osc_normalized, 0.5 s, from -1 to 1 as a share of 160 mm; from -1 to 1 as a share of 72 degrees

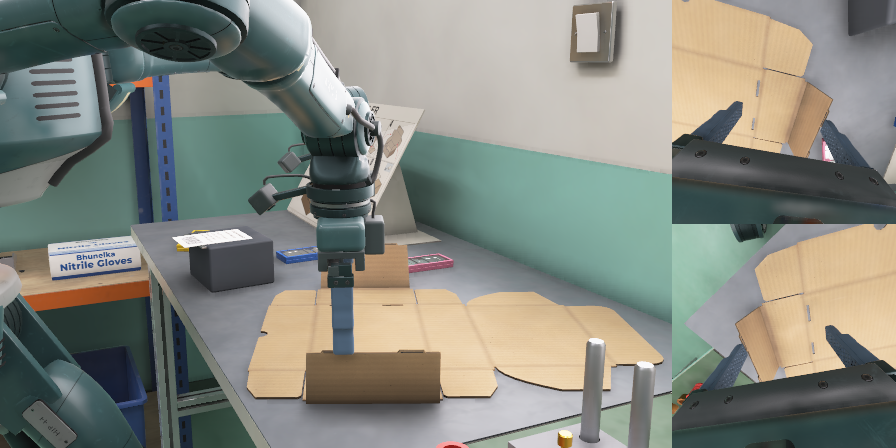R 428 -89 83, 1 3 -100, 0 100 3, 110. L 433 238 82, 1 -1 -100, 1 100 -1, 110. Base. Camera 428 -825 358, -1 97 -22, 100 1 -1

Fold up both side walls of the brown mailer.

[0.058, 0.001, 0.081, 0.006, 0.002, -0.001, -1.00, 0.051, -0.004, 0.083, 0.000, 0.000, 0.000, -1.00, 0.000, 0.000, 0.000]
